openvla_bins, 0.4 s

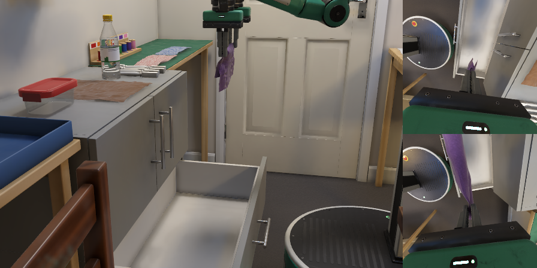R 105 -304 1548, 0 95 33, -98 -7 21, 8. L 64 -241 1360, 1 95 32, -98 -6 21, 2. Base. Camera 1127, 0 -95 -32

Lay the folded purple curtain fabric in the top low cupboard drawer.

128 128 128 128 128 128 10 128 128 128 128 128 128 0 125 202 128
